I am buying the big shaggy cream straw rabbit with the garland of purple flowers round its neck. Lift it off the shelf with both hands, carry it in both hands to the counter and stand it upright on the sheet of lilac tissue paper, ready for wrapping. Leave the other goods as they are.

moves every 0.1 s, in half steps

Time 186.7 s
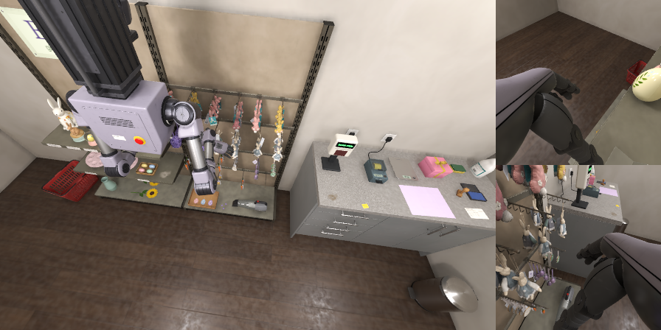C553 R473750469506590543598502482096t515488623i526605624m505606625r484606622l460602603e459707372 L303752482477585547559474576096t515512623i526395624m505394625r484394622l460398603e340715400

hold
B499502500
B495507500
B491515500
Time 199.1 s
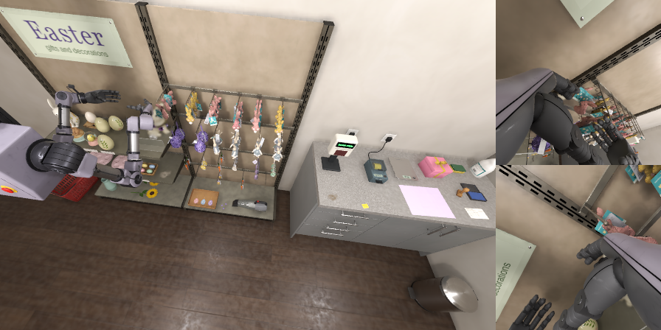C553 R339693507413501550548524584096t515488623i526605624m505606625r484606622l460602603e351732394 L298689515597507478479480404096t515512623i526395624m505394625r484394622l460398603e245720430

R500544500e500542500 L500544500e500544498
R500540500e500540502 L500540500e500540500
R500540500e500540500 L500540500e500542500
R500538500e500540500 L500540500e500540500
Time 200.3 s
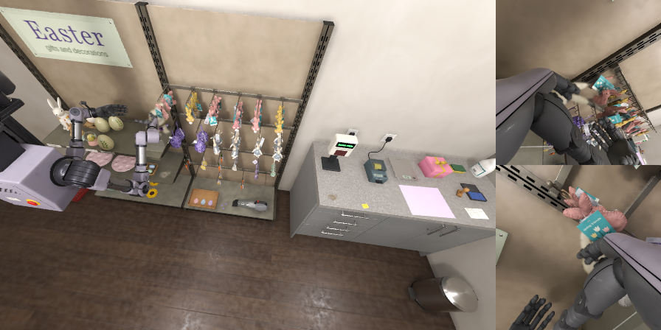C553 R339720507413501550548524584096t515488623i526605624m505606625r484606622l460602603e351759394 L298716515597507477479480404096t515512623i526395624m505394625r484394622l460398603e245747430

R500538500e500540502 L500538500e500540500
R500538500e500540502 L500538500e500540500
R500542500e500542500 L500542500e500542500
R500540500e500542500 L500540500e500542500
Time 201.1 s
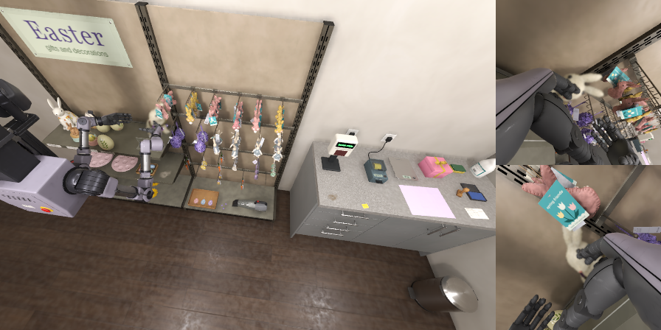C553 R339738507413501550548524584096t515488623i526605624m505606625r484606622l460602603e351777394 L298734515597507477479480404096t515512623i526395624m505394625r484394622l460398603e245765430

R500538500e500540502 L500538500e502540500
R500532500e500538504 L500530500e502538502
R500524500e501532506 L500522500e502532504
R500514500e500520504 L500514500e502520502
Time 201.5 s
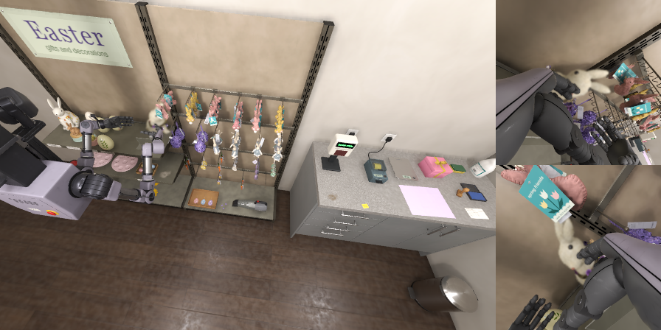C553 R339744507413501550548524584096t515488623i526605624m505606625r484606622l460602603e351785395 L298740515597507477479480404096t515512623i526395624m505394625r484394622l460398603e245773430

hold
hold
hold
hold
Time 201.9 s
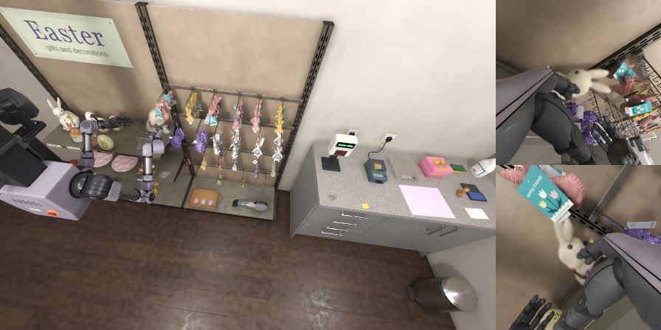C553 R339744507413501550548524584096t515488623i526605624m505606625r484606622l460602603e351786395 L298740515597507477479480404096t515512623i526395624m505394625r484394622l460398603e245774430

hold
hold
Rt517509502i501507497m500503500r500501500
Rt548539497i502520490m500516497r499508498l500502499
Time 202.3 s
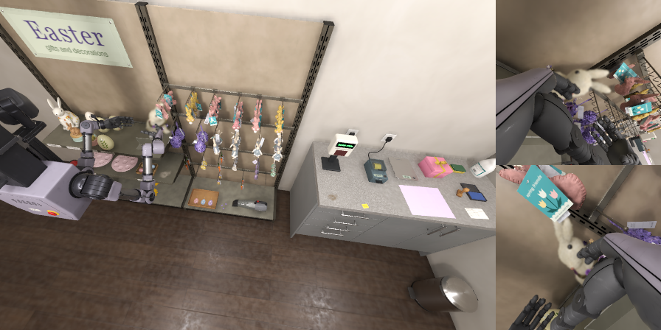C553 R339745507413501550548524584096t526493625i526609623m505609625r484607622l460602603e351786395 L298740515597507477479480404096t515512623i526395624m505394625r484394622l460398603e245774430

Rt559569479i503529482m500532489r498521491l499507496
Rt536587459i504530476m500532486r497526486l497514489
Rt497578456m500528481r497526481l497515487
Rt480547472m500514489r498516486l497514487
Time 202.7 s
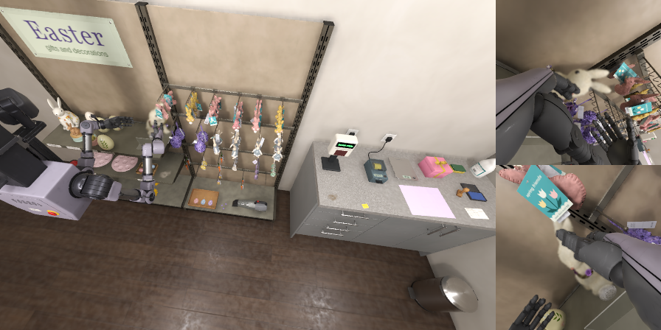C553 R339745507413501550548525584046t578582586i530640601m505645610r481635607l458613595e351786395 L298740515597507478479480404096t515512623i526395624m505394625r484394622l460398603e245774430

Rt483520489m500508492r499509491l498508491
Rt490507497i500501499m500503496r500504495
Rt493504498 Lm500490499r501506500l499496498
Rm500501499 Lm500484496r501509501
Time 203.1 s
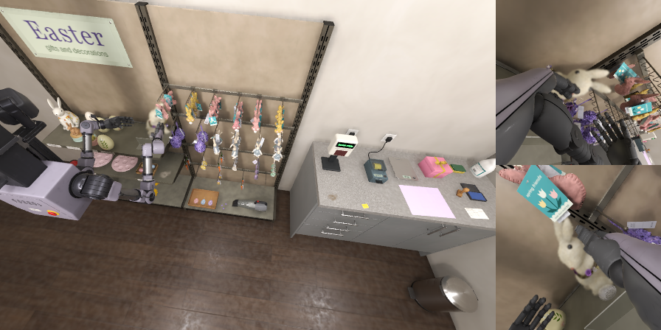C553 R339745507413501550548524584030t557603574i530643597m505653602r480644597l456619589e351786395 L298740515597507478479480404096t515512623i526395624m505388625r484397622l460397602e245774430

Rr500501500 Lm500485496r501509500
Lm500488496r501507500
Lm500492498
hold
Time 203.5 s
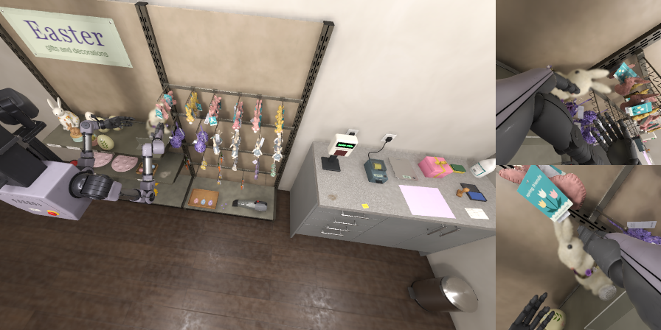C553 R339745507413501550548524584029t555604574i530643597m505653602r480645598l456619589e351786395 L298740515597507478479480404096t515512623i526395624m505372620r485406622l460396602e245774430

hold
hold
hold
hold
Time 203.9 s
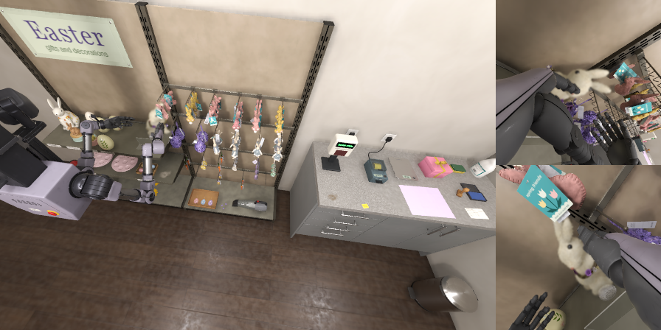C553 R339745507413501550548524584029t555604574i530643597m505653602r480645598l456619589e351786395 L298740515597507478479480404096t515512623i526395624m505371620r485406622l460396602e245774430

Rt505492503
Rt509490504
Rt515486506
Rt520479509
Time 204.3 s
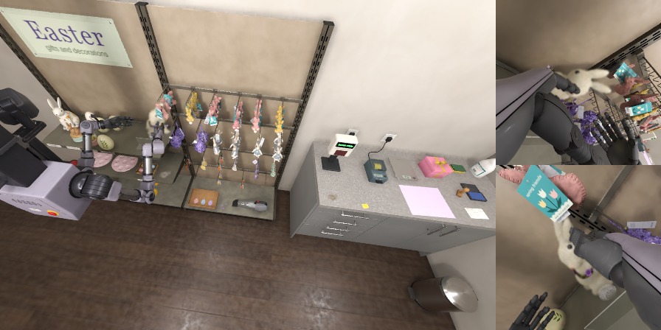C553 R339745507413501550548524584041t567592579i530643597m505653602r480645598l456619589e351786395 L298740515597507478479480404096t515512623i526395624m505371620r485406622l460396602e245774430

Rt518476510
Rt514474511
Rt510472511
Rt506470511l499503497
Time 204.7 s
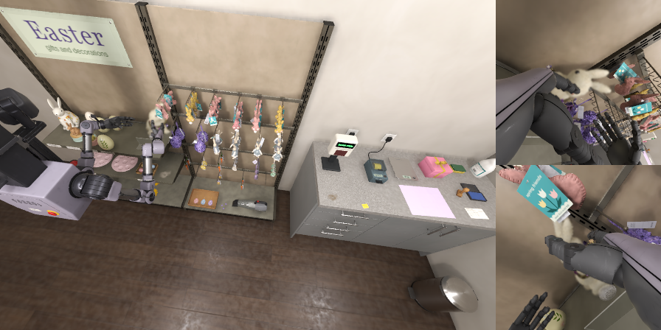C553 R339745507413501550548524584074t585559594i530643597m505653602r480645598l456620589e351786395 L298740515597507478479480404096t515512623i526395624m505371620r485406622l460396602e245774430

Rt501470511
Rt497470510
Rt493470509
Rt490471507
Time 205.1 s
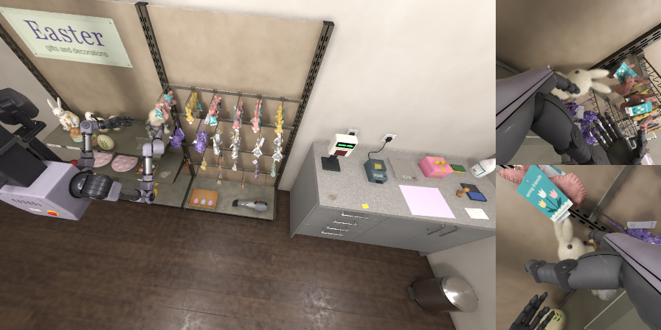C553 R339745507413501550548524584096t581521607i530643597m505653602r480645598l456622586e351786395 L298740515597507478479480404096t515512623i526395624m505371620r485406622l460396602e245774430

R500500504t487477507 L502502504
R496502520500502500500t484486507 L512506517502500500500
R490504537502504498500t483493508 L522510535504500498500
R486506553504506496500t482497507 L529512547
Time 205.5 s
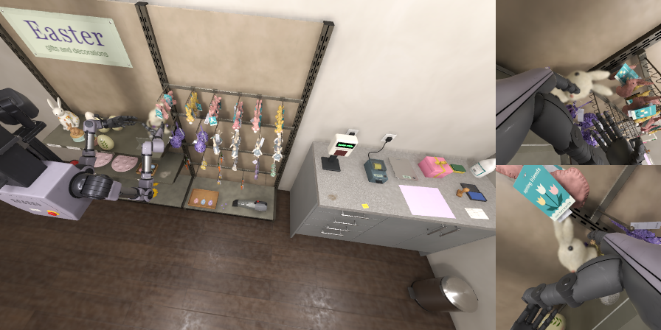C553 R338745512414501551550523583096t562500618i530643597m505653602r480645598l456622586e348785399 L302742520597506477479481404096t515512623i526395624m505371620r485406622l460396602e246772432

R487508559502506498500t481499505 L531512552502502498500
R491508563502506498500t480494504 L534512554502502498500
R492508570502506500500t480494504 L534512558504500498500
R496508572t480494503 L530510558502500498500
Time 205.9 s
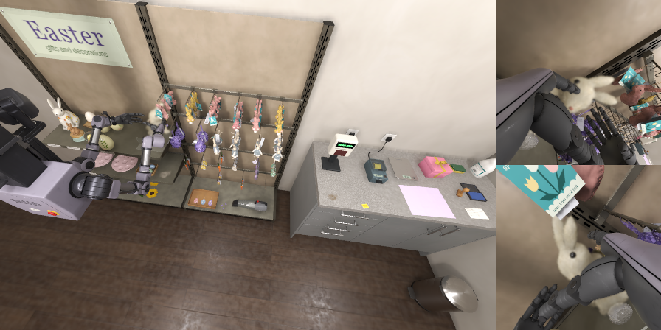C553 R336747527416501554553521582096t536495624i530643597m505653602r480645598l456622586e341781409 L309744532597505476477484404096t515512623i526395624m505371620r485406622l460396602e248764440

R499506568500504502500t479496501 L522508555502500498500
R502504559500504502500t481501500 L517506546
R500506550t489505500 L516506538500500500500
R496504538t495504500 L521504526500500500500
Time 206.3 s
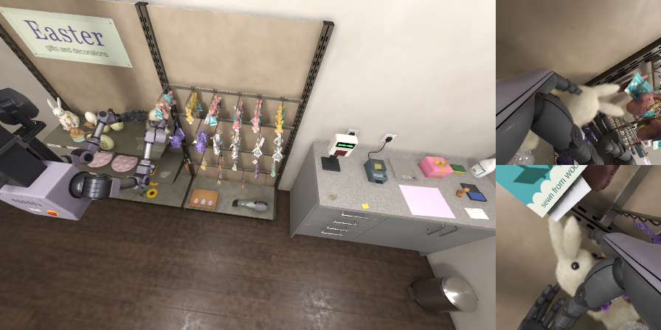C553 R336748539417500555554522581096t515496624i530643597m505653602r480645598l456622586e340775418 L314745542597504475475485404096t515512623i526395624m505371620r485406622l460396602e247754449

R491500527500502500500t498499500 L526504519
R486500515t499496500 L527504509
R485500506 L522502504
R492502503t500502500 L514502500r500499499
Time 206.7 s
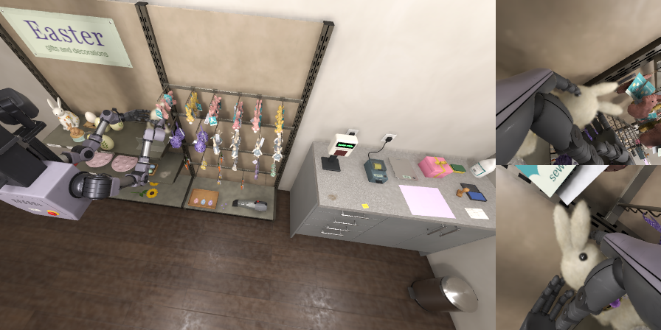C553 R334748543417500556555522581096t514494624i530643597m505653602r480645598l456622586e338772421 L319746544597504475476485404096t515512623i526395624m505371620r485408622l460396602e250749451

Rt501506500 Lr500498499
Rt501505500 Lr500497499
Rt500499500 L500502500r500496500
Rt499494499 Lr500495500
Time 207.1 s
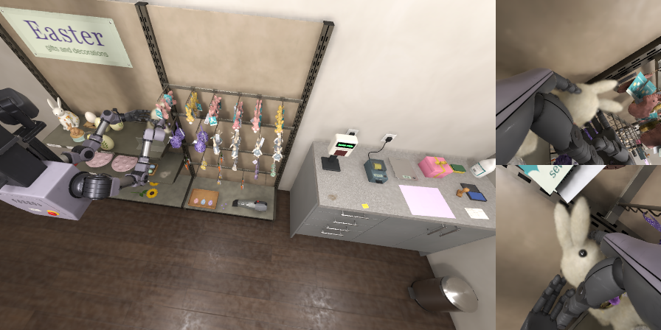C553 R334748543417500556555522581096t514497625i530643597m505653602r480645598l456622586e338772421 L319746543597504475476485404096t515512623i526395624m505371620r485405621l460396602e250749451

Lr500499501
Rt500499500 Lr500502500
R498500500 L502500500
R494500499t500502501 L504500500r500502500
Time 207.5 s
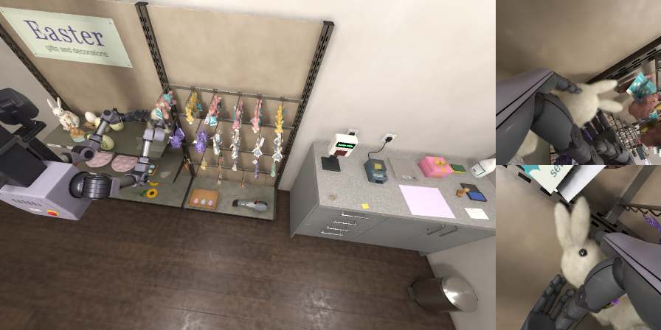C553 R333748543417500556555522581096t514494624i530643597m505653602r480645598l456622586e337772421 L319746544597504475476485404096t515512623i526395624m505371620r485406621l460396602e250749451

R494498499t500503500 L506500499
R494498499 L506500499
hold
R496500502t500498500 L504500500
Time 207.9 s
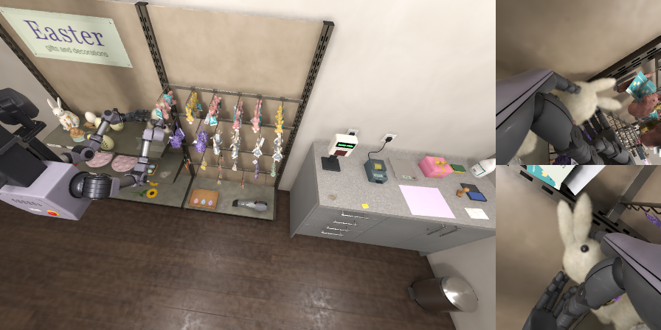C553 R332748543417500556555522581096t514497624i530643597m505653602r480645598l456622586e336772421 L320746543597504475476485404096t515512623i526395624m505371620r485407622l460395602e251749451

R496500502t500496500 L506500501
R494500499
R496500500t500501500 L504502500
R496500500t501505500 L506502499r500498500
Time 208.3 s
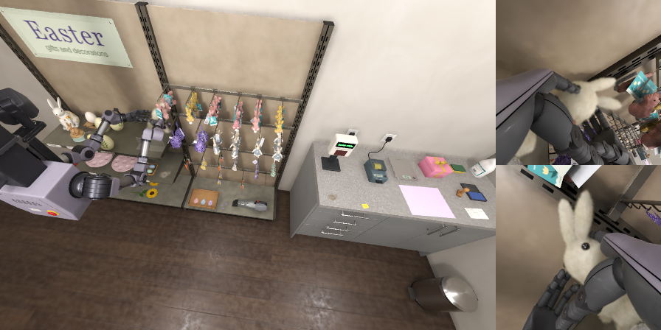C553 R331748543417500556555522581096t514494624i530643597m505655600r480645598l456622586e336772421 L321746544597505475476485404096t515512623i526395624m505371620r485408622l460395602e251748451

Lr500497500
Rt500499500 Lr500495500
Rt499495499 L502500500r499494500
Lr499493500
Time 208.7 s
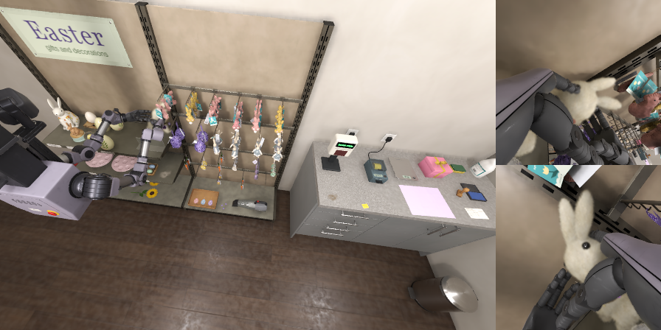C553 R331748543417500556555522581096t514494624i530644597m505656599r480645598l456622586e335772421 L321746543597505475476485404096t515512623i526395624m505371620r485406622l460395602e252748451

Rt500499500
hold
Lr500496499
R496500500t500502500 L498502498r500498498
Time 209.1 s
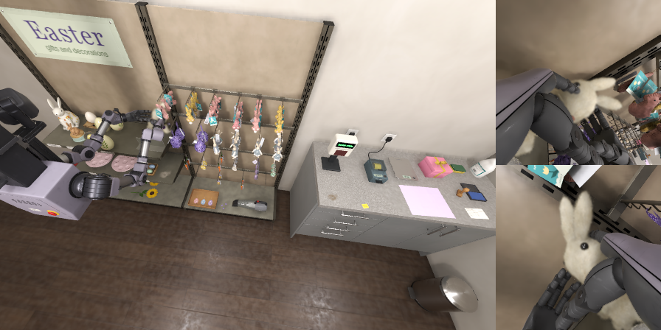C553 R331748543417500556555522581096t514494624i530643597m505655600r480645598l456622586e335772421 L321746543597505475476485404096t515512623i526395624m505371620r485403622l460395602e252748451

Rt500502500 L490500495500502498500r500501498
R498500500500498502500 L483500492r500505499
Rt500499500 L481502490500502500500r500503501
R500500498502500500500t500498500 L483504490498502502500
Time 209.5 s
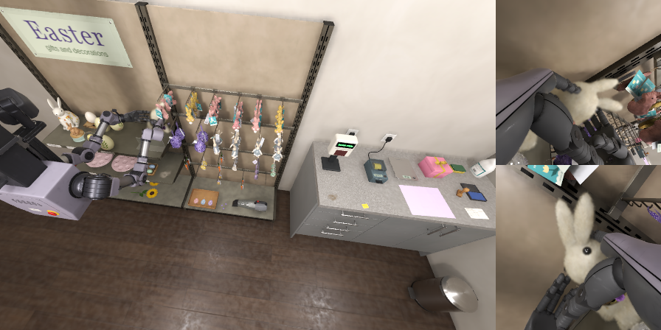C553 R331748543417499556554522581096t514496624i530643597m505654602r480645598l456622586e335772421 L318747542597504474475485404096t515512623i526395624m505371620r485407620l460395602e250751450

R500502498502500498500 L483502492
R500504498502500498500t499500500 L485506492498500502500
R500504496502500498500t500502500 L487510494496500504500
L494514495496500504500
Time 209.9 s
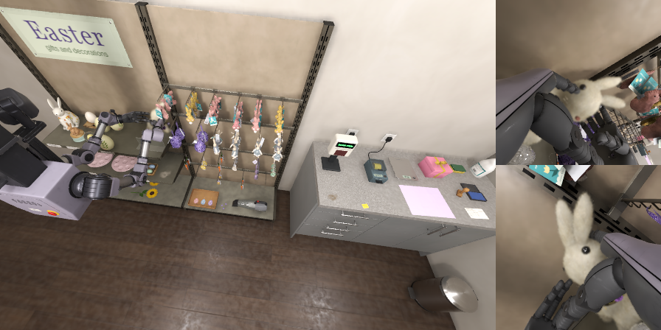C553 R331749542417500556555520581096t514495624i530643597m505653602r480645598l456622586e335773420 L315748540596506474475482405096t515512623i526395624m505371620r485406621l460395602e249754449

R500502498500500498500 L500516496496500504500
Rt500499500 L502512498
Rt500498500 L502504500
hold
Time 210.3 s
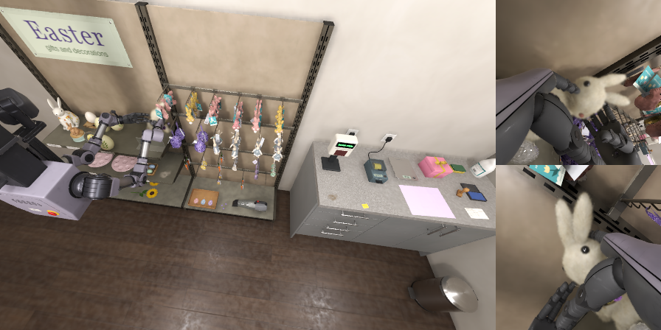C553 R331749542417500556555520581096t514495624i530643597m505653602r480645598l456622586e335773420 L315750540596506474476480405096t515512623i526395624m505371620r485406621l460395602e249755448

Rt500499500
Rt500502500
L504500500
L512500501
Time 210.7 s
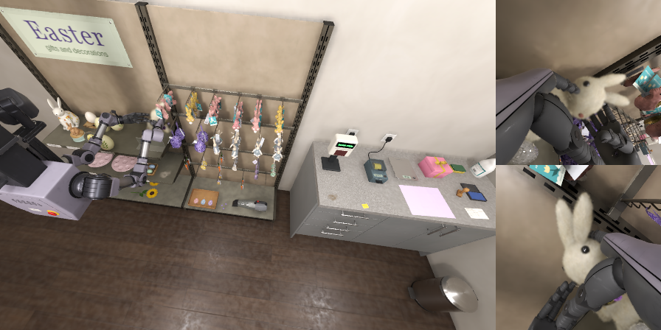C553 R331749542417500556555520581096t514496624i530643597m505653602r480645598l456622586e335773420 L316750540596507474476480405096t515512623i526395624m505371620r485406621l460395602e249754448

Rt500499500 L516500502
Rt500497500 L514502502
R498502500 L510500501
R496502500t500501500 L508500501
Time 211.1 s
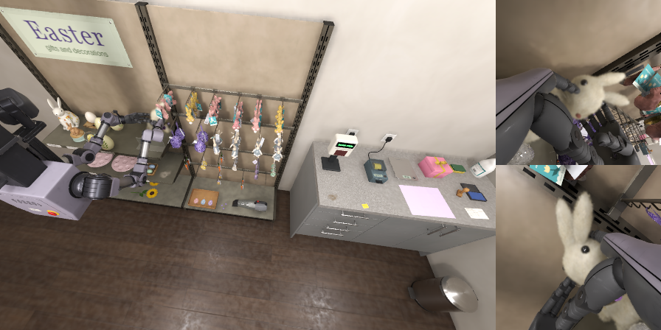C553 R331749542417500556555520581096t514494624i530643597m505653602r480645598l456622586e335773420 L319750540596506474476480405096t515512623i526395624m505371620r485406621l460395602e251753449

R494502499t501504500 L506500503
R494500499 L506498503
R494500499t500499500
Rt499496500 L504500500i500499499
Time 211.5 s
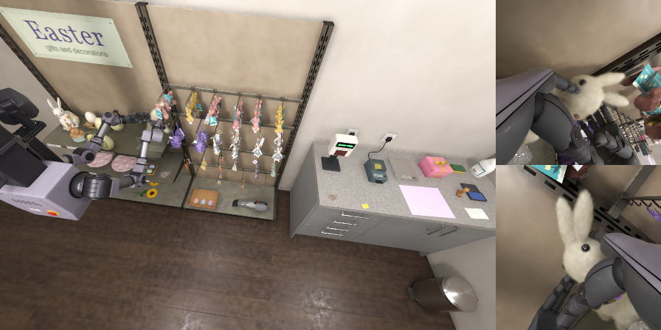C553 R330749542417500556555519581096t514496624i530643597m505654601r480645598l456622586e334773420 L320750541596507474476480405096t515512623i526395624m505371620r485406621l460395602e251752449

R496502500 Li500496498
R494502499t500501500 L506500501500502500500
Rt501505500
R496500500t501504500 L504500498
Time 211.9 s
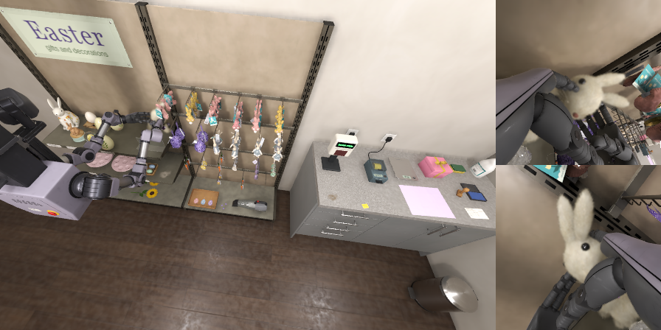C553 R329749542417500556555519581096t514497624i530645595m505655600r480645598l456622586e334774420 L320750541596507474476480405096t515512623i526391623m505371620r485406621l460395602e251751449

Rt500499500
Rt499495499i500498502m499498503
Ri500498502m499498503
Rt500499500i501498502m499498503
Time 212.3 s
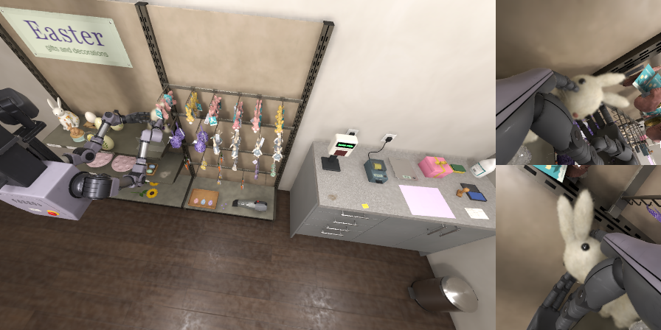C553 R329749541417500556555519581096t514493624i530644596m505656599r480645598l456622586e333774420 L320750541596507474476480405096t515512623i526391623m505371620r485406621l460395602e252751449

Ri501499502m499497503
R496500500500496502500i501499501m499497503 L504500498498502496500
R498500498500494502500t500502500i501498502m499497503 L504500500495502489500
R500502498500492500500t500503500i501498502m499498503 L504500500493502487500
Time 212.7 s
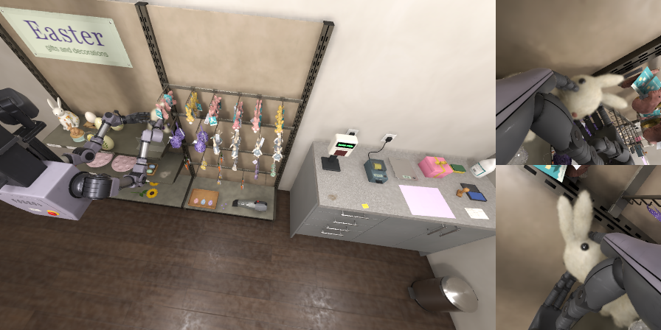C553 R330749541416500555554519582096t514495624i530644596m505655600r480645598l456622586e334774420 L320750541597501474475479405096t515512623i526390622m505371620r485406621l460395602e251751449

R500502498500490500500t500502500i501499501m499498503 L506500501493502487500m500501500
R500500498500490502500t500499500i501499501m499498502 L508500501493502487500
R498500500498490502500t500497500i501499501m499497503 L508500501493502487500m500502499
R496500500498490500500i501499501m498498503 L506500499495502489500m500503500
